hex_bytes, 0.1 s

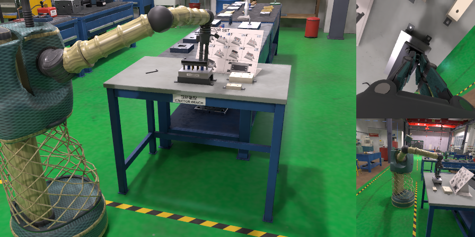R 134 547 2006, -6 100 1, -9 0 -100, 12. Base. Camera 706, -1 42 91, 100 3 0

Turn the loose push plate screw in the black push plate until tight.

8058227FF7DB800589CD3800800800
